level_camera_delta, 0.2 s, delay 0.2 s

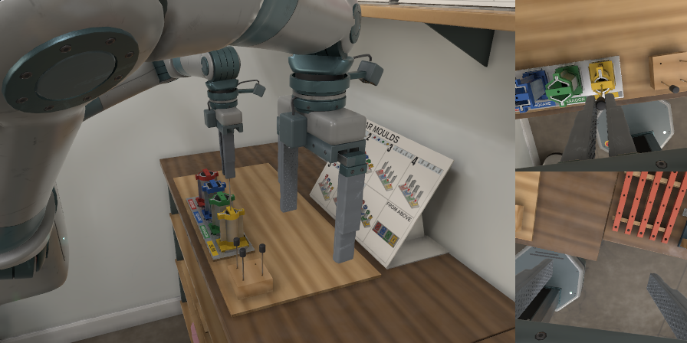R 69 296 488, 0 100 0, 42 0 -91, 128. L -79 411 932, 2 100 2, 34 1 -94, 13. Base. Camera 638, -1 41 91, 100 2 0

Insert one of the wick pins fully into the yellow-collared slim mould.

R500500500500500500500 L501544500500500500495 B500500500
